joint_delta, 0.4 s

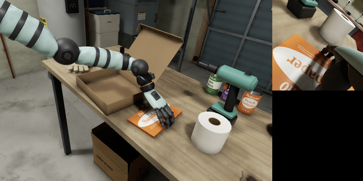R joints 18 46 37 58 -50 10, 556 -346 0, 0 1 -100, 11 -99 -1, 96, tips 15 -34 109, 28 126 110, 5 127 110, -18 125 109, -43 116 92. Torso joints 406. Base. Camera 6 -716 536, 62 58 -53, 72 -69 9

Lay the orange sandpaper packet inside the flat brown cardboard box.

R504473555507487461500t500504503i500497502m500499501r501499501l500500500
